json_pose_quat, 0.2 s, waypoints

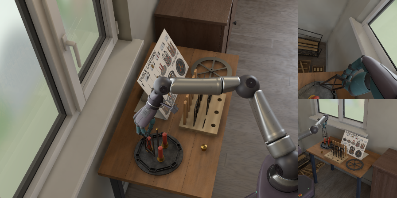R 655 -22 286, -1 1 -100, 56 83 0, 0, tips 15 36 124, 24 51 125, 6 52 124, -10 43 56, -22 42 51. Base. Camera 315 852 1631, 22 -60 -77, -96 -28 -5
{"arm": {"position": [0.655, -0.022, 0.286], "rotation": [0.005, -0.291, -0.957, -0.001], "gripper": 0.000, "thumb": [0.015, 0.036, 0.124], "index": [0.024, 0.051, 0.125], "middle": [0.006, 0.052, 0.124], "ring": [-0.010, 0.043, 0.056], "little": [-0.022, 0.042, 0.051]}, "base": [0.000, 0.000, 0.000]}

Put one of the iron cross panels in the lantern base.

{"arm": {"position": [0.685, -0.012, 0.231], "rotation": [0.002, -0.258, -0.966, 0.001], "thumb": [0.016, 0.049, 0.119], "index": [0.022, 0.044, 0.122], "middle": [0.006, 0.048, 0.122], "ring": [-0.011, 0.042, 0.056], "little": [-0.022, 0.042, 0.050]}}
